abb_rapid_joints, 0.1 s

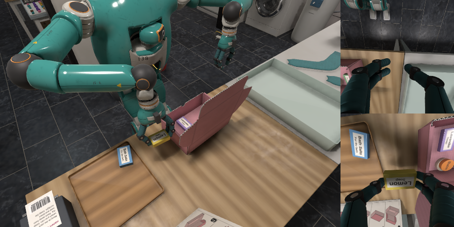R joints 86 64 -70 104 82 -81 -28, 512 -209 928, 17 0 -99, 4 100 1, 60, tips 0 -33 146, 12 45 147, -12 44 147. L joints 51 78 -31 133 85 -97 -26, 352 277 935, 7 0 -100, 0 100 0, 29, tips 0 24 146, 12 -23 147, -12 -23 147. Torso joints 464. Base. Camera 850 -384 1480, -54 37 -75, 58 81 -2
T_ROB_R: MoveAbsJ [86.4,64.4,-69.6,104.0,81.9,-81.4,-28.1], vmax, fine, tool0;
T_ROB_R: g_MoveTo 60.3;
T_ROB_R: Set_thumb [0.0,-32.9,145.5];
T_ROB_R: Set_index [11.5,45.1,147.1];
T_ROB_R: Set_middle [-11.5,44.0,147.2];
T_ROB_L: MoveAbsJ [50.7,78.1,-30.7,133.4,84.9,-96.7,-26.1], vmax, fine, tool0;
T_ROB_L: g_MoveTo 29.4;
T_ROB_L: Set_thumb [0.0,23.9,145.7];
T_ROB_L: Set_index [11.5,-22.7,146.9];
T_ROB_L: Set_middle [-11.5,-22.5,146.7];
Set_torso [464.1];
Set_base [0.0,0.0,0.0];

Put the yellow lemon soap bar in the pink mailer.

T_ROB_R: MoveAbsJ [88.3,57.1,-69.9,106.5,80.5,-84.1,-20.1], vmax, fine, tool0;
T_ROB_R: g_MoveTo 45.4;
T_ROB_R: Set_thumb [0.0,-11.9,139.5];
T_ROB_R: Set_index [11.5,34.9,147.0];
T_ROB_R: Set_middle [-11.5,20.8,144.2];
T_ROB_L: MoveAbsJ [50.6,78.1,-30.8,133.3,84.8,-96.6,-26.2], vmax, fine, tool0;
T_ROB_L: g_MoveTo 29.3;
T_ROB_L: Set_thumb [0.0,24.0,146.1];
T_ROB_L: Set_index [11.5,-23.0,146.9];
T_ROB_L: Set_middle [-11.5,-22.1,146.7];
Set_base [-0.1,0.0,0.0];
